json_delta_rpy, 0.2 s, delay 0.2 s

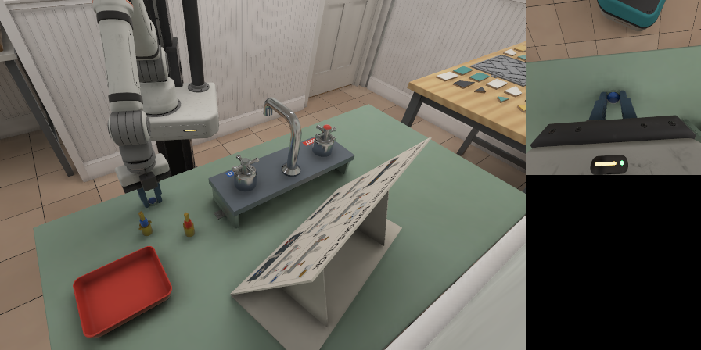R 547 28 832, 0 0 -100, -42 91 0, 23. Camera 1096 201 1414, -72 15 -68, 16 99 5

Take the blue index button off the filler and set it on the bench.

{"arm": {"grip": 0.38}}
